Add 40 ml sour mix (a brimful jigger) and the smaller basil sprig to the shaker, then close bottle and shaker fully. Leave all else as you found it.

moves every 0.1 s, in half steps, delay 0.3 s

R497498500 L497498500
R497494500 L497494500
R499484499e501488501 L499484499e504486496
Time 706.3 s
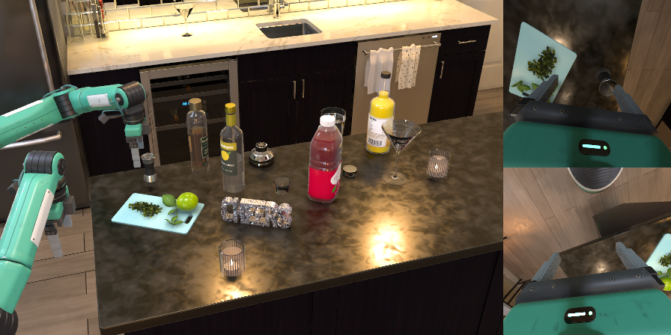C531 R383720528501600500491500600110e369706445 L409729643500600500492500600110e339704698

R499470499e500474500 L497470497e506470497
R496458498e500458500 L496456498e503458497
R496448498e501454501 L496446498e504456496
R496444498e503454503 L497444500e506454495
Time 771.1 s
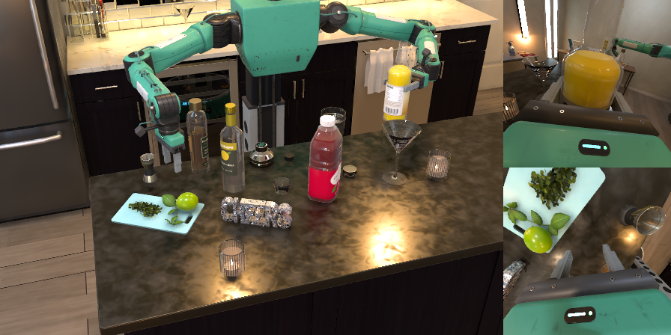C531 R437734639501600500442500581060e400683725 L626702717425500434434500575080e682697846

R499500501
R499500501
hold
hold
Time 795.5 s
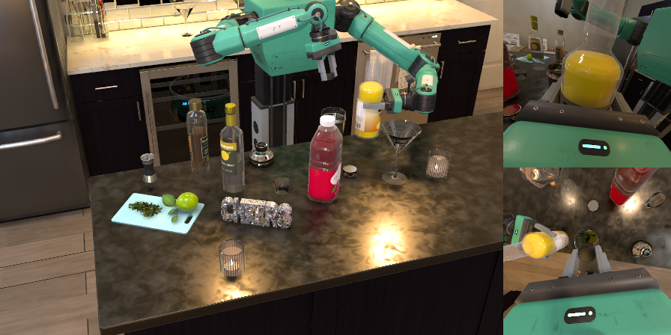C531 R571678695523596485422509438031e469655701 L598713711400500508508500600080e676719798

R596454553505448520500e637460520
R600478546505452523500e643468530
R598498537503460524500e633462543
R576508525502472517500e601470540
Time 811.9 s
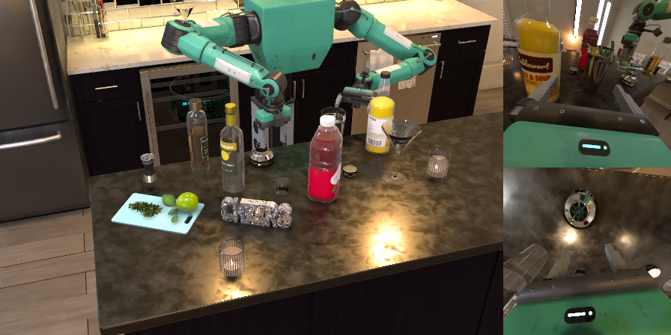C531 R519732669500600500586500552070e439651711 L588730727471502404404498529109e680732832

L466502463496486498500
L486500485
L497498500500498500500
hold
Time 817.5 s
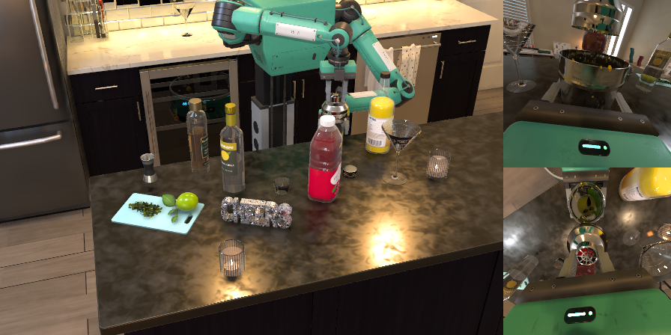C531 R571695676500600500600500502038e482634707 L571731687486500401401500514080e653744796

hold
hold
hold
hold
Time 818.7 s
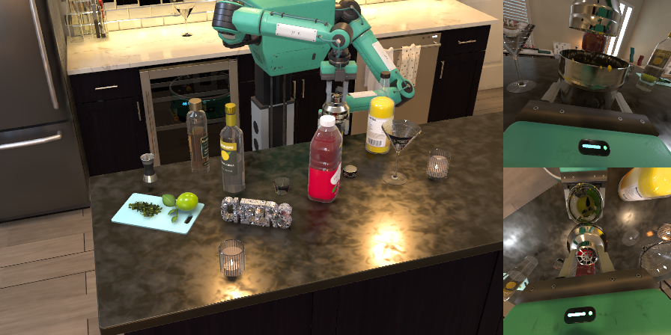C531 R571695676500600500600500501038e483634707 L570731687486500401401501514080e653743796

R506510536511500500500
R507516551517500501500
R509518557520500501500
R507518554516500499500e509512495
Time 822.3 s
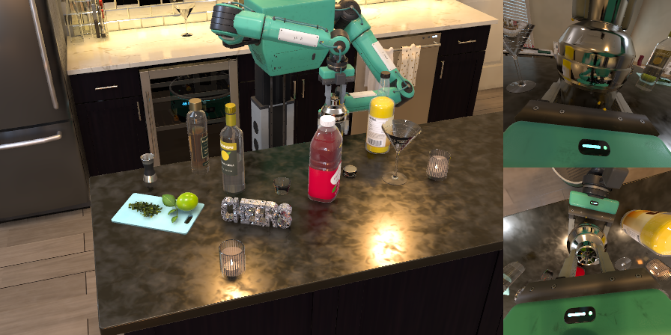C531 R573707695501600500597499524038e481636706 L570731687486500401401501514079e653744796

R501504501
R501494501
R499492501
R499492501
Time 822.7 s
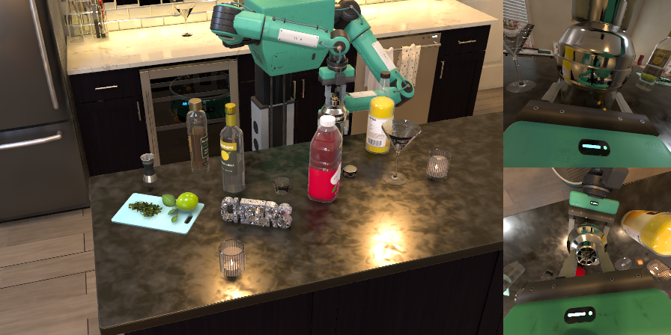C531 R573707695500600501597500523038e481636706 L570731687486500401401501514079e653743796

hold
hold
R500496503497500500532
R501500501
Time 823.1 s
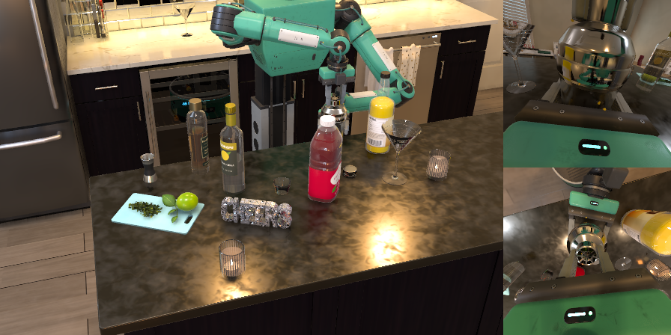C531 R573707695500600501597500524038e481636706 L570731687486500401401501514079e653743795

hold
R500500503
R497488503
R497474503
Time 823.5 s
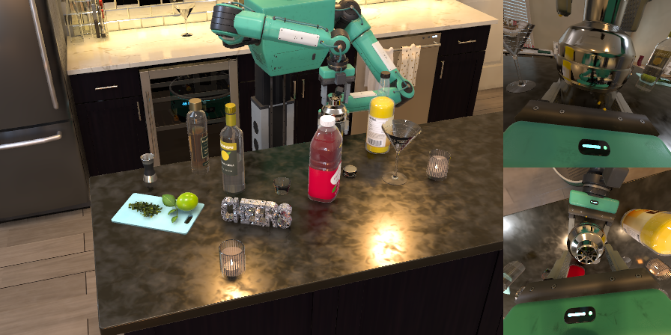C531 R573707695500600500597500524070e481636706 L570731687486500401401500514079e653744796

R500458503e501484507
R501448501e503480509
R501448501e503482509
R503456497500494500500e507488504
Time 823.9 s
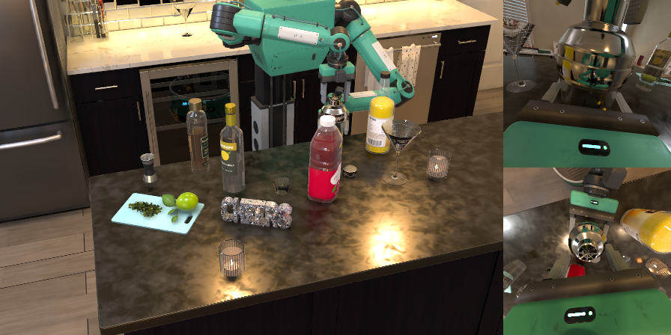C531 R573702695500600500597500523070e481634707 L570731687486500401401500514079e653744796

R519470468499472499500e524506497
R537488438497450497500e544526489
R548524422499436499500e559548481
R551552420499430499500e564562478
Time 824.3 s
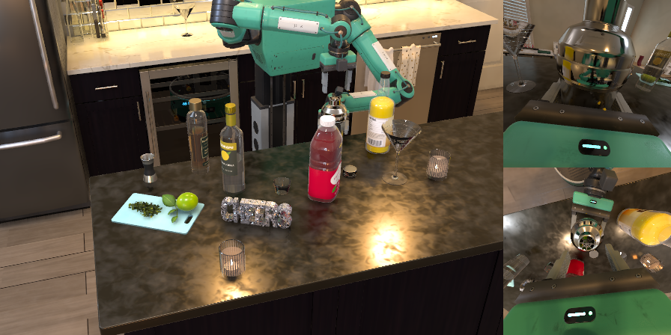C531 R574693692501600499595499531070e482631708 L570731687486500401401500514079e653744796

R548558422497420500500e566564482
R539550428494412500500e563558488
R523560434496416501500
R508582444496428501500
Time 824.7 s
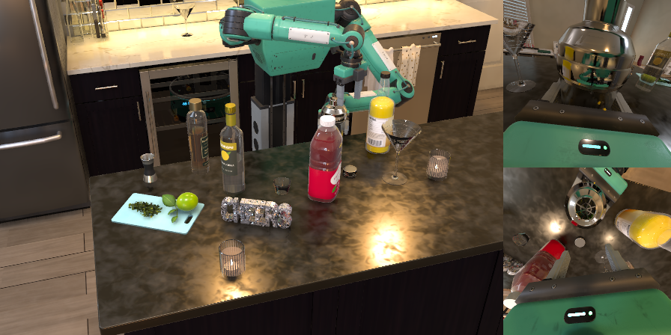C531 R585701675502600499568499573070e494642704 L570731687486500401401500514079e653744796

R493602457499448501500
R487610471500466500500e510568488
R484612480501476501500e509564492
R484604485501482501500e513560493
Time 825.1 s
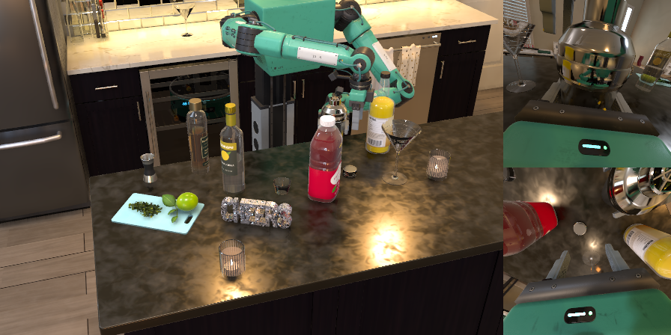C531 R587717663501600498523501597070e501655702 L570731687486500401401500514079e653744796

R488580493501488501500
R492552497500492500500
R494522500
R496506501
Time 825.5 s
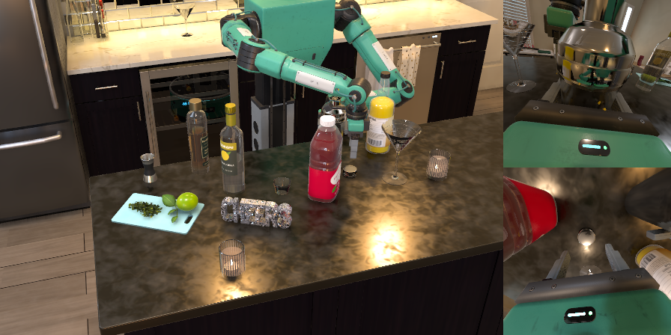C531 R585738659500600500509500600070e502666700 L570731687486500401401500514079e653744796

R500498503500500500500
R500498503
hold
hold
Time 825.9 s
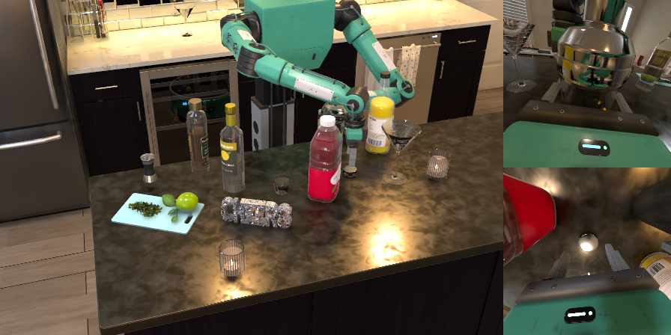C531 R584742658500600500507500600070e502668700 L570731687486500401401500514079e653744796

hold
R498510504
R500526506
R501542507
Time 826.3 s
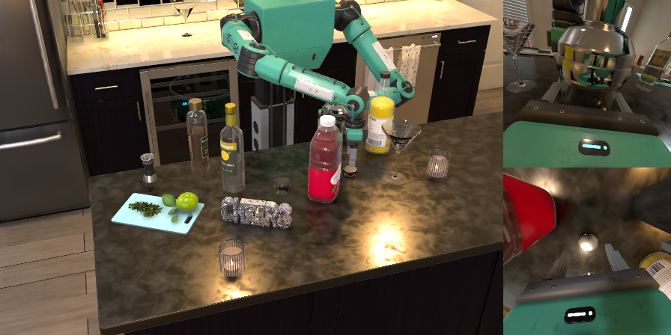C531 R584742658500600500507500600070e502669700 L570731687486500401401500514079e653744796

R501550507
R500548506e517528503
R498538504
R500524503
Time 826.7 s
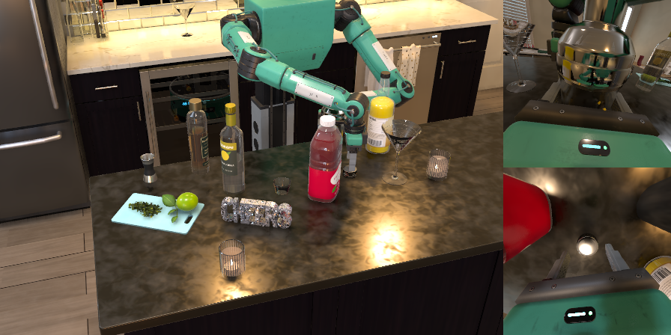C531 R585748659500600500507500600070e503671700 L570731687486500401401500514079e653744796

R500516503499500499460
R500506503499500499460
R497500503500500500460
R497498503500500500460
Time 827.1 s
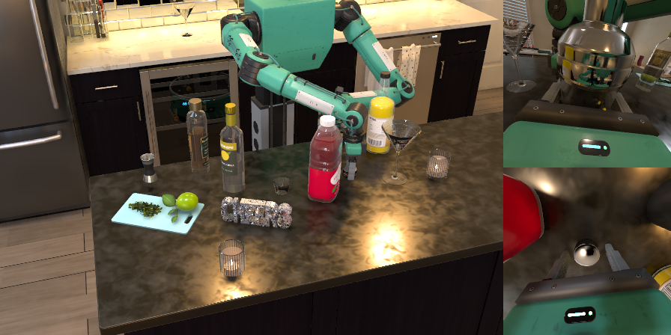C531 R585756659500600500507500600064e504676700 L570731687486500401401500514079e653744796

R500498503500500500490
R500498503500500500490
R500498503500500500490
hold
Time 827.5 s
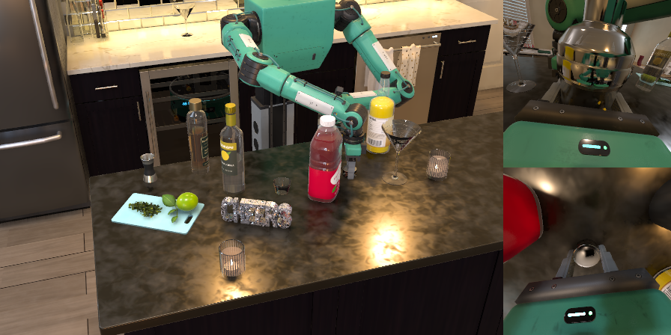C531 R585756659500600500507500600046e504676700 L570731687486500401401500514079e653744796

hold
hold
hold
R498478504
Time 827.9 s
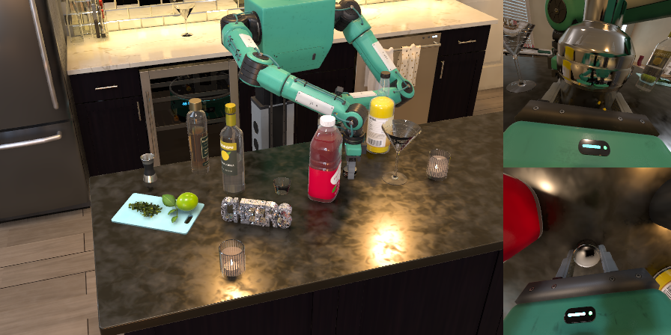C531 R585757659500600500507500600046e504677700 L570731687486500401401500514079e653744796

R498456504
R500420503
R503394506e501448501
R505378509e500436506
